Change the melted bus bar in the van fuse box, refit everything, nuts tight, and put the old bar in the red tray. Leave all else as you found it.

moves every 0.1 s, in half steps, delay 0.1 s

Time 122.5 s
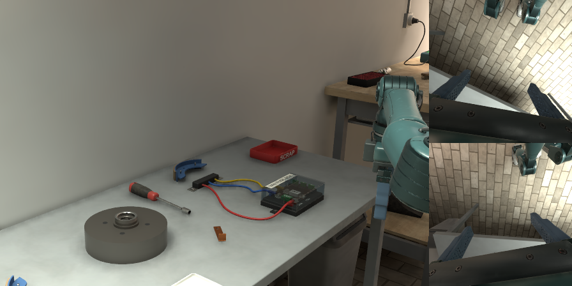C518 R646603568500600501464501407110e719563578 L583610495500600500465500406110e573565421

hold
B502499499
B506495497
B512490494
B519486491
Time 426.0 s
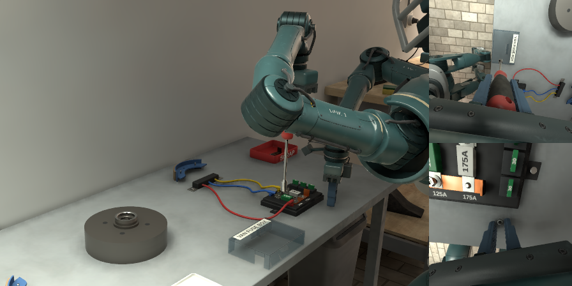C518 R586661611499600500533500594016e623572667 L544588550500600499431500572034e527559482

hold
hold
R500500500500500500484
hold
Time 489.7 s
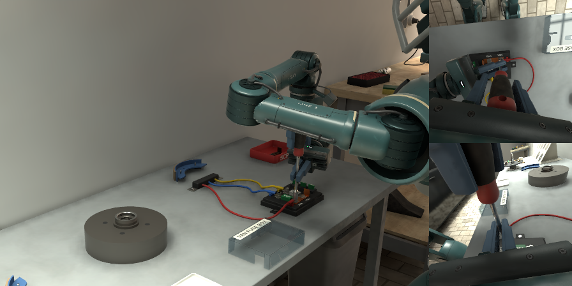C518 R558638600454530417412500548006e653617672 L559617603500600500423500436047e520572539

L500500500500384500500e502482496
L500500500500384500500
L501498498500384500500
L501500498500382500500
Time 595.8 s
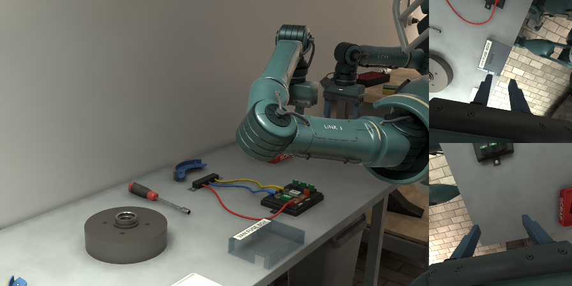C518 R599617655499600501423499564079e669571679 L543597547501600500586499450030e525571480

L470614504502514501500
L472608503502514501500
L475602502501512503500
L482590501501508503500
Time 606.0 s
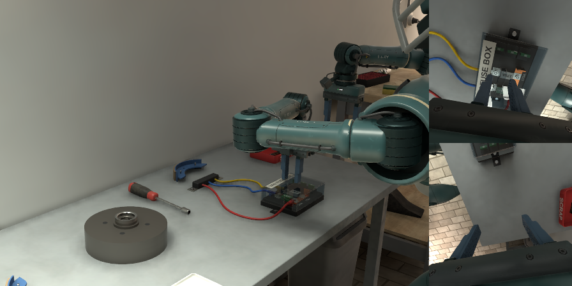C518 R599617655499600501423499564079e669571679 L558646616501600500579499438030e524591549

L495450487500500500540
L491444472500500500540
L482436451500500500536
L475430437
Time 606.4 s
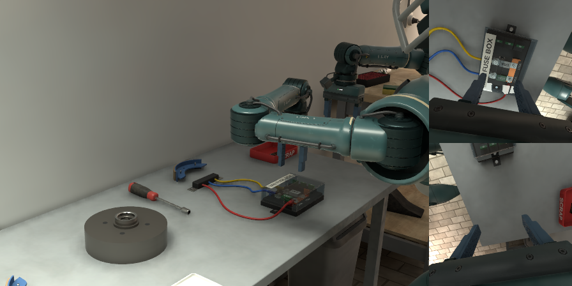C518 R599617655499600501423499564079e669571679 L556635612501600500578499438058e523586546

L473426427
L474426425
L473428427
L474434434e492460433
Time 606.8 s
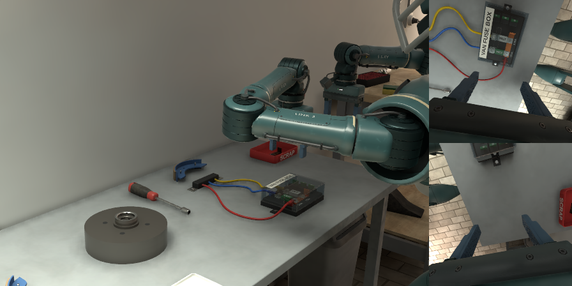C518 R599617655499600501423499564079e669571679 L551619596501600501578500438081e518578532

L481450450e499454447
L490470469e502468466
L496486485e502486486
Le501498498
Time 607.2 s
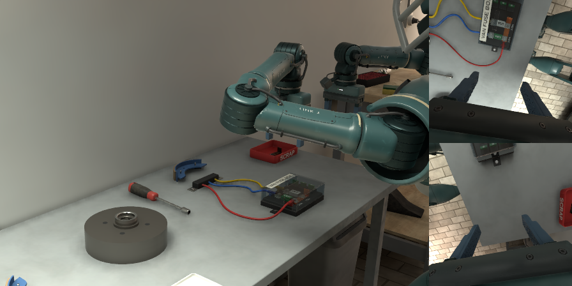C518 R599617655499600501423499564079e669571679 L547609587501600500578500438081e517570520

hold
hold
hold
hold
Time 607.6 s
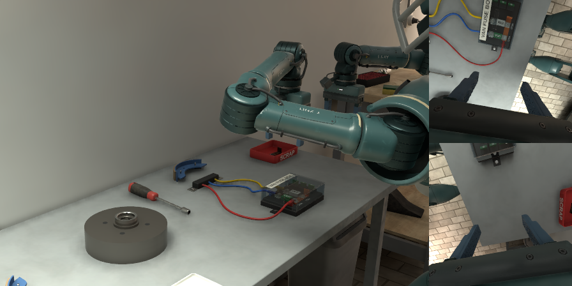C518 R599617655499600501423499564079e669571679 L547609586501600500578499438081e517570519

hold
hold
hold
hold
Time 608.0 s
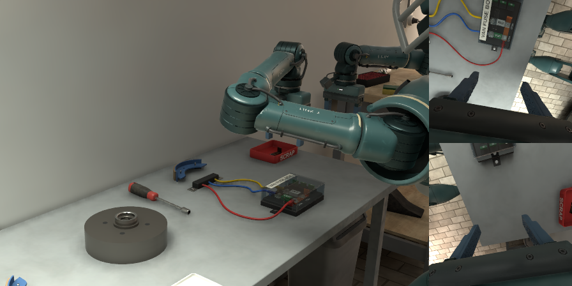C518 R599617655499600501423499564079e669571679 L547609587501600500578499438081e517570520

done
